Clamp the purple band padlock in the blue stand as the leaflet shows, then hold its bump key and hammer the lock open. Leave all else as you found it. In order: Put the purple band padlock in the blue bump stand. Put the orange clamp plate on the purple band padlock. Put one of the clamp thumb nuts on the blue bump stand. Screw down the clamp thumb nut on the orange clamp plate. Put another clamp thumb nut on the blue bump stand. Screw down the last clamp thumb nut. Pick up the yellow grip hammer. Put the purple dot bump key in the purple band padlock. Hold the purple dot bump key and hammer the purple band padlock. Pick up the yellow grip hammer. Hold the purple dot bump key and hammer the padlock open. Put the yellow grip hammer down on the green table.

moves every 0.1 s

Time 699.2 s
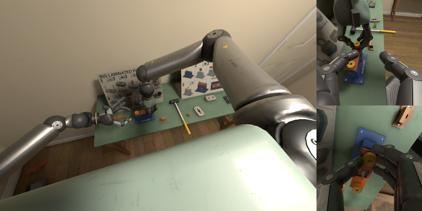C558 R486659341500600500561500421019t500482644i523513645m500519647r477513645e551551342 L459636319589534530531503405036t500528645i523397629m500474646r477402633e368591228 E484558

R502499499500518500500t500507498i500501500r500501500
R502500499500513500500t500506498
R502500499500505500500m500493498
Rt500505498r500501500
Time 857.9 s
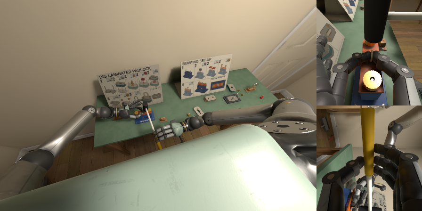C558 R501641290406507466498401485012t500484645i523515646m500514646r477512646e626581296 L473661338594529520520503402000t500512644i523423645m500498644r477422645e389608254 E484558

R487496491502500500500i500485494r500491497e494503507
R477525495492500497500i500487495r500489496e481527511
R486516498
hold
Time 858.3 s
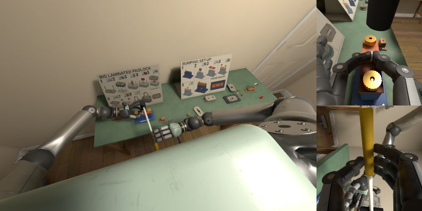C558 R496643288406508466497401487012t500484645i523514646m500514646r477513646e623584298 L473661338594529520520503402000t500512644i523423645m500498644r477422645e390608254 E484558

hold
hold
hold
R499475500508500502500
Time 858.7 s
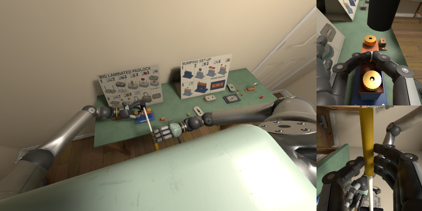C558 R496643288406508466497401487012t500484645i523514646m500514646r477513647e622584298 L472661338593529520520503402000t500512644i523423645m500498644r477422645e389608255 E484558

R498448501516499505500
R488424501525499509500
R478419499527500510500
R484475495508500503500
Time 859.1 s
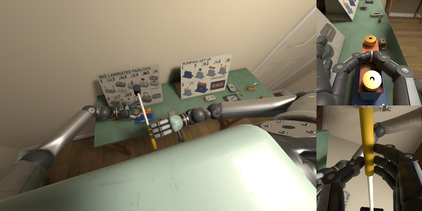C558 R492615289406508468507410457012t500484645i523514646m500514646r477513647e628572297 L472661338593529520520503402000t500512644i523423645m500498644r477422645e389608255 E484558

R497547494485500495500e486524508
R507588501472500491500e478538509
R512601508467500489500
R514592510470500490500
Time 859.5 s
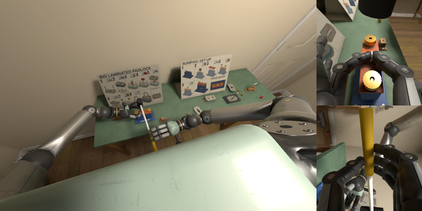C558 R494645290407507465496401490012t500484645i523514646m500514646r477513647e620587300 L473661338594529520520503402000t500512644i523423645m500498644r477422645e389608255 E484558

R519524504493500497500
R525444498519501505500i500491496r500483493
R520424494524501507500 L497502496500502500500
R496473491509500502500i500486494r500490496 L498502498500510500500
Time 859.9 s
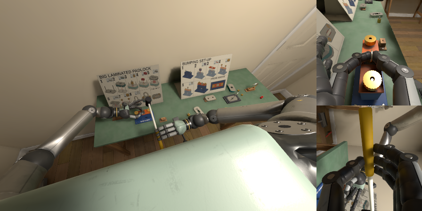C558 R503636291406508467499402480012t500484645i523514646m500514646r477513646e628576296 L472661338594529519519503402000t500512644i523423645m500498644r477422645e389608256 E484558

R477522493493499497500e481525513 L497502499499515501500
R480524498492499498500 L497502500499510501500
hold
L497501496500501500500
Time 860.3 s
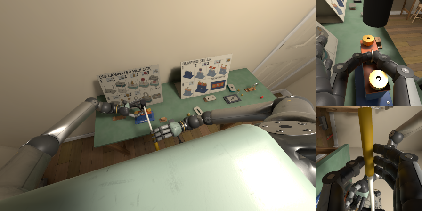C558 R497643289407507465497401488012t500484645i523514646m500514646r477513647e622584298 L473661338596529506505503400000t500513645i523423645m500500643r477422645e393603266 E484558

L497501495
hold
L497502496499498501500
L498502494500491501500
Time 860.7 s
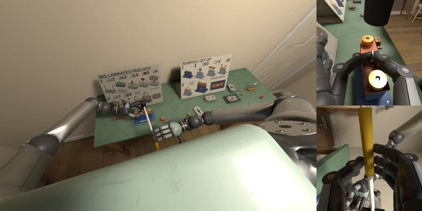C558 R497643289407508465497401488012t500484645i523514646m500514646r477513647e622583299 L472661338595529506506503400000t500513645i523423645m500500642r477422645e392603266 E484558

L498502493500484500500
L498502492500481500500
L498501492499482500500
L498501493499489500500
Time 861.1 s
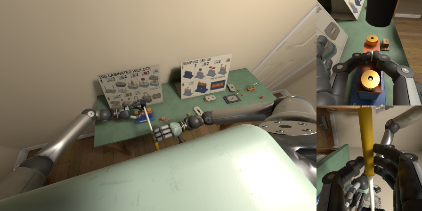C558 R497643289407508465496401487012t500484645i523514646m500514646r477513647e623583299 L473661338591529529530503405000t500512645i523423645m500499643r477422645e389611248 E484558

hold
hold
hold
Lt500489495m500521486
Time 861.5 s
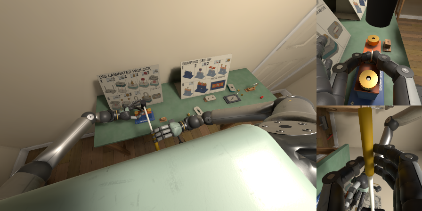C558 R497643289407508465497401487012t500484645i523514646m500514646r477513647e623583299 L473661338590529532533503406000t500512645i523423645m500499643r477422645e389612245 E484558

Lt500497499m500505497
Lt500501500m500501500
Lm500501500
Lt500502500m500501499
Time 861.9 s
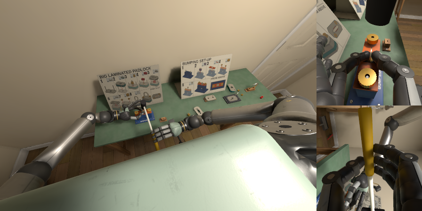C558 R497643289407508465496401487012t500484645i523514646m500514646r477513647e623583299 L472661338590529532533503406000t500513645i523423645m500495645r477422645e389612245 E484558

Lt500502500m500501498
Lt500504500m500500498
Lt500504500
Lt500504500
Lt500504500
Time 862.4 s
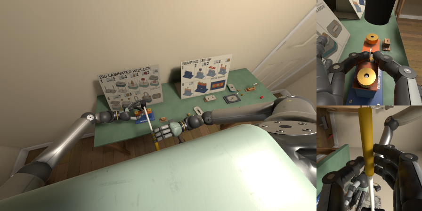C558 R497643289407508465496401487012t500484645i523514646m500514646r477513647e623583299 L472661337590529532533503406005t500516644i523423645m500493644r477422645e389612245 E484558

Lm500502498
Ri500487495r500488495
Lt500502501m500503499
Lm500503499
Lt500501501
Lm500503499
hold
Lt500499500
L500499498501500501500m500504499
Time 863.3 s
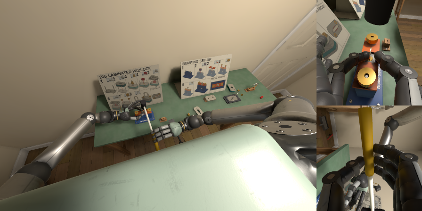C558 R497643289407508465496401487012t500484645i523514646m500514646r477513647e623583299 L472661337590530532533503406007t500518645i523423645m500493643r477422645e389612245 E484558

hold
L501499498500500501500
Lt500499500
hold
Lt500499500m500505498
hold
Lt500498500
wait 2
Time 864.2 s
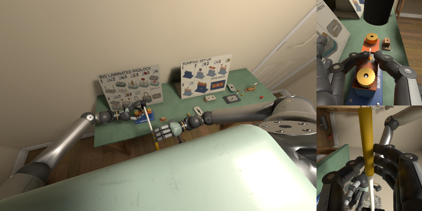C558 R497643289407508465496401487012t500484645i523514646m500514646r477513647e623583299 L472661337590531532533503406006t500517645i523423645m500493644r477422645e388612245 E484558

Lt500496499i500475485m500501500r500475485
Lt500489496i500479488m500510496r500479488
Lt500482492i500490494m500522489r500490494
Lt500478489i500505503m500528483r500505504
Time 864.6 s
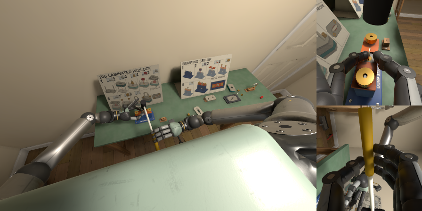C558 R497643289407508465496401487012t500484645i523514646m500514646r477513647e623583299 L472661337590531532533503405004t500516645i523405635m500493644r477405635e388612245 E484558

hold
Lt500478489i500507504m500528483r500507504
Li500507504r500502502
Li500507504r500502501
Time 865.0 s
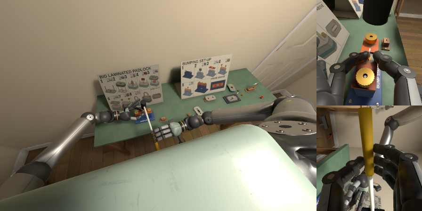C558 R497643289407508465496401487012t500484645i523514646m500514646r477513647e623583299 L472661337590531531532503405004t500516645i523414641m500494644r477411640e388612245 E484558

Li500507504r500505503
Li500506503r500505503
Li500505503r500504502
Li500504502r500503501
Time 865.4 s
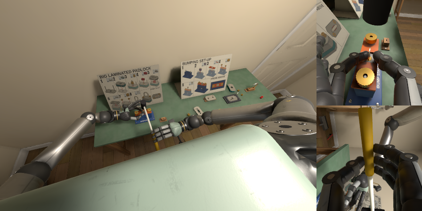C558 R497643289407508465496401487012t500484645i523514646m500514646r477513647e623583299 L472661337590531532532503405001t500513644i523421644m500494644r477416643e388612245 E484558

Lr500502501
Lt500483492m500526484r500503502
Lr500504502
Lt500484492r500502501
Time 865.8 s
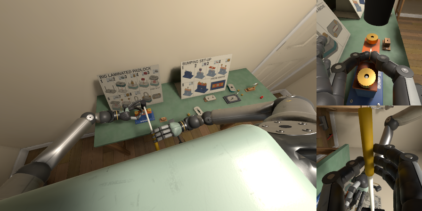C558 R497643289407508465496401487012t500484645i523514646m500514646r477513647e623583299 L472661337590531532533503406000t500509643i523422645m500496644r477420645e388612245 E484558

Lm500527483
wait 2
L501500498500503500500
L501500499500505500500
L500500499500504500500
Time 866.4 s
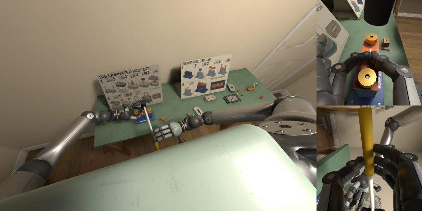C558 R497643289407508465496401487012t500484645i523514646m500514646r477513647e623583299 L472661337591531529529504404000t500509643i523422645m500496644r477420645e389611247 E484558

L500500498
hold
hold
L501500498500503500500
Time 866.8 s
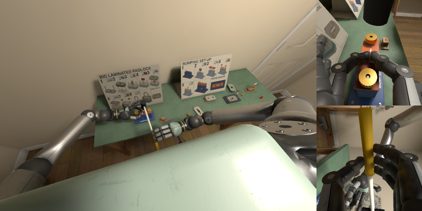C558 R497643289407508465496401487012t500484645i523514646m500514646r477513647e623583299 L472661337591531528528504404000t500509643i523422645m500496644r477420645e389611248 E484558

L501500499500506500500
hold
hold
hold
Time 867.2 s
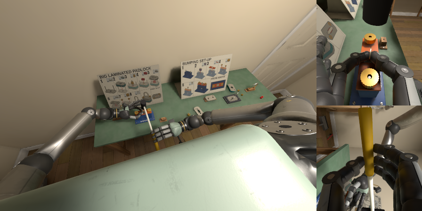C558 R497643289407508465496401487012t500484645i523514646m500514646r477513647e623583299 L472661337592530523523504403000t500509643i523422645m500496644r477420645e389610251 E484558

L500500498500502500500
L500499499500504500500m500528482r500501500
hold
hold
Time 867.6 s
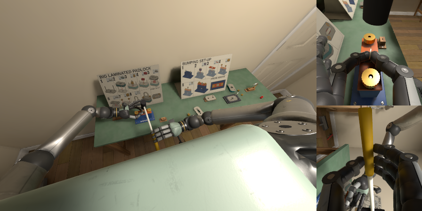C558 R497643289407508465496401487012t500484645i523514646m500514646r477513647e623583299 L472661337593530520520503402000t500509643i523422645m500496644r477421645e389609254 E484558

Lr500501500
hold
L500500498500501500500
L500500499500502500500
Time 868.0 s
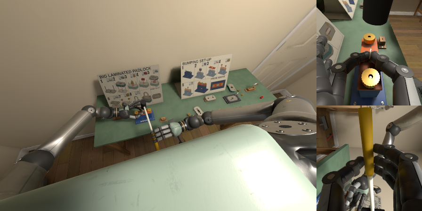C558 R497643289407508465496401487012t500484645i523514646m500514646r477513647e623583299 L472661337593531520519504402000t500509643i523422645m500496644r477422645e390608254 E484558

L501500499500504500500
hold
hold
hold
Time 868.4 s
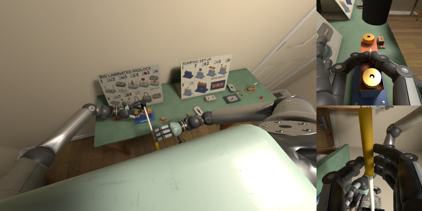C558 R497643289407508465496401487012t500484645i523514646m500514646r477513647e623583299 L472661338594530516516504401000t500509643i523422645m500496644r477422645e390607257 E484558

L501500496500491500500
L501500495500484500500
L501500496500493500500
L500500499500507500500
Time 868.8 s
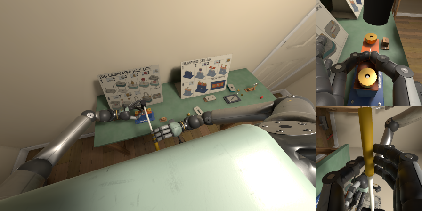C558 R497643289407508465496401487012t500484645i523514646m500514646r477513647e623583299 L472661338591531528528504404000t500509643i523422645m500495644r477422645e389611249 E484558

L501500500500509500500
hold
L500499498500501500500
R500499497
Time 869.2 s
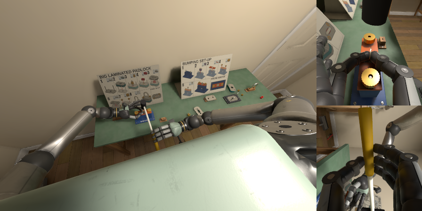C558 R497643289407508465497401487012t500484645i523514646m500514646r477513647e623583299 L472661337593530520520503402000t500509643i523422645m500496644r477422645e390609253 E484558

hold
hold
L501500499500501500500
L500500499500503500500t500485493m500528481
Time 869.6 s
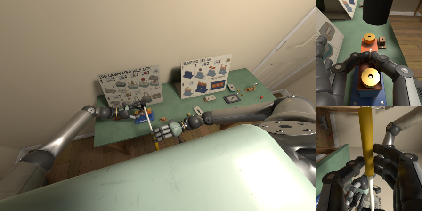C558 R497643289407508465496401487012t500484645i523514646m500514646r477513647e623583299 L472661338593530520519503402000t500509643i523422645m500496644r477422645e390609254 E484558

hold
hold
hold
hold
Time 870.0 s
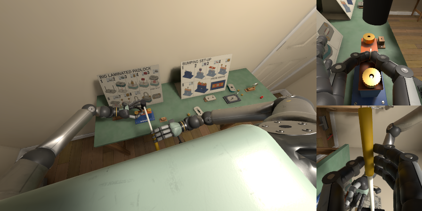C558 R497643289407508465496401487012t500484645i523514646m500514646r477513647e623583299 L472661338594530518517503402000t500509643i523422645m500496644r477422645e390608256 E484558

R498475499507500501500
R495447500516499503500
R485418501526499507500
R477410500529500510500
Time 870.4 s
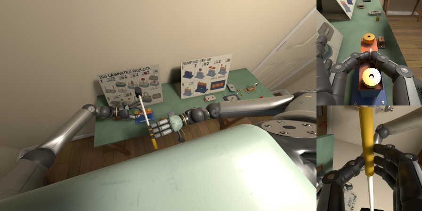C558 R492617290406510467503408461012t500484645i523514646m500514646r477513646e627574298 L472661338594530518517503402000t500509643i523422645m500496644r477422645e390608256 E484558

R485471496510500504500
R497545494486500496500e487523508
R508590500471500491500i500490496m500489495r500485494e478538509 L501500499
R514600507467500489500
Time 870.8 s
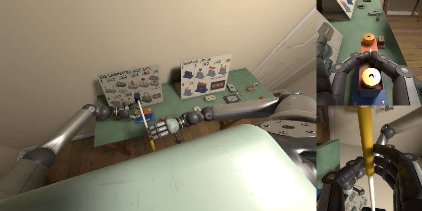C558 R492637290407510465497402482012t500484645i523514646m500514646r477513647e624580300 L472661338594530518517503402000t500509643i523422645m500496644r477422645e390608256 E484558

R518595508469500489500
R523521503493500497500i500488495r500488495
R528448497518500505500i500490497m500489496r500485494
R510452493516500504500
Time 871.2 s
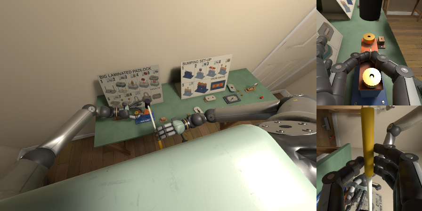C558 R502639291407510465495401485012t500484645i523514646m500514646r477513646e625581298 L472661337594530517517503402000t500509643i523422645m500496644r477422645e390608256 E484558

R484499492500500500500i500486495r500489496
R480514496495500499500
R490507499
hold
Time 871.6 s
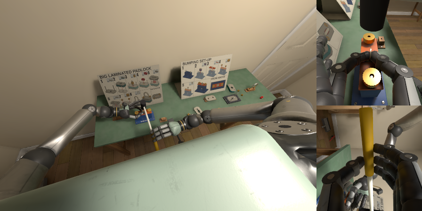C558 R496643290407509464494401489012t500484645i523514647m500514646r477513646e623584299 L473661337594530517517503402000t500509643i523422645m500496644r477422645e391608256 E484558

hold
hold
hold
hold
R500499500
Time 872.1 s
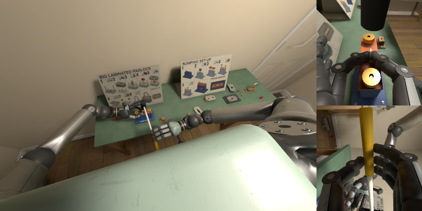C558 R496643290407510464494401489012t500484645i523514647m500514646r477513646e623584299 L472661338594530517517503402000t500509643i523422645m500496644r477422645e390608256 E484558

hold
R501499499
hold
hold
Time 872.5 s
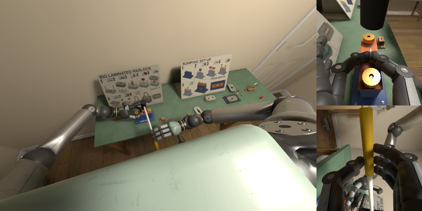C558 R496643290407510464494401489012t500484645i523514647m500514646r477513646e623584299 L472661338594530517517503402000t500509643i523422645m500496644r477422645e390608256 E484558

R504476495509499502500
R505449492519499505500
R495424495527499508500
R484421497527499509500e512469499
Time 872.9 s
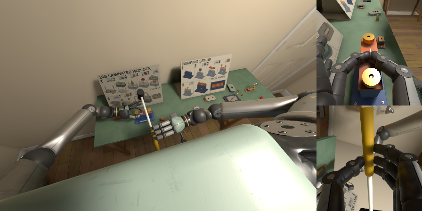C558 R495619289407512466502408461012t500484645i523514646m500514646r477513647e629573296 L472661338594530518517503402000t500509643i523422645m500496644r477422645e390608256 E484558

R487479496507500503500e498496507
R497547496484500495500
R507587502472500491500i500489495m500490496r500486494
R511597508469500490500
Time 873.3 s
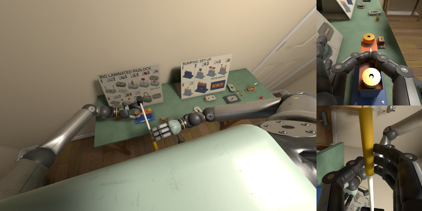C558 R495639289407511464495402483012t500484645i523514646m500514646r477513647e625579299 L472661338594530517517503402000t500509643i523422645m500496644r477422645e390608256 E484558

R513594510470500490500
R522533505489500496500
R535453501515500504500i500492497r500482493
R534423496525501506500
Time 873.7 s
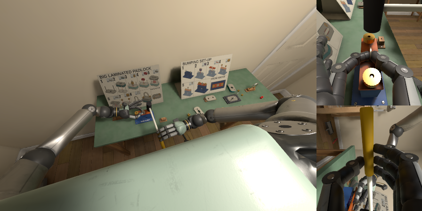C558 R507642291408511463494401486012t500484645i523515646m500514646r477512646e625581297 L472661337594530517517503402000t500509643i523422645m500496644r477422645e390608256 E484558

R498466491511501502500i500487495r500488495
R466514490495500498500e479528516
R470519495493499499500e478528517
R488507498
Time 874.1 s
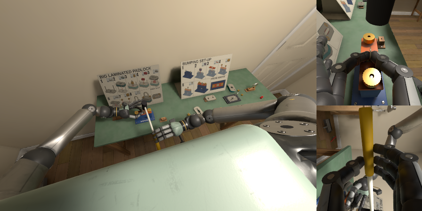C558 R499643289408511463493401488012t500484645i523514646m500514646r477513646e624581299 L473661337594530517517503402000t500509643i523422645m500496644r477422645e391608256 E484558

R500500498
R502499497
hold
hold
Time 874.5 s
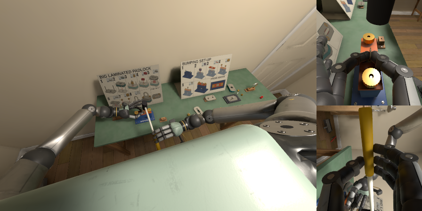C558 R498643289408511463493401488012t500484645i523514646m500514646r477513646e623581299 L472661338594530518517503402000t500509643i523422645m500496644r477422645e390608256 E484558

R495485501506500502500
R489462502513499504500
R487435503521498507500
R489411505529499510500
